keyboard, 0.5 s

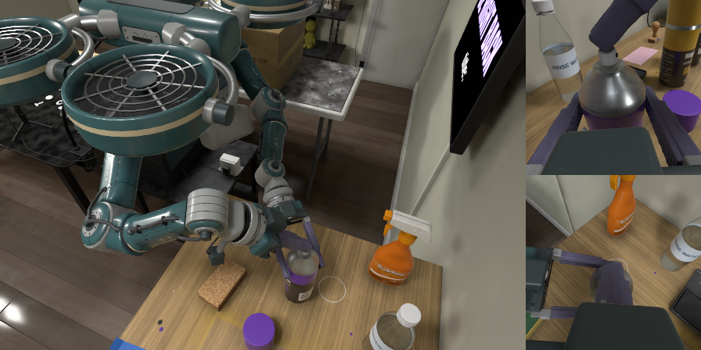R 78 533 324, 69 70 18, 26 0 -97, 0. L 82 609 319, 29 27 -92, -95 0 -30, 65. Camera 736, 0 72 69, 100 0 0

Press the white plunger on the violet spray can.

L> x10
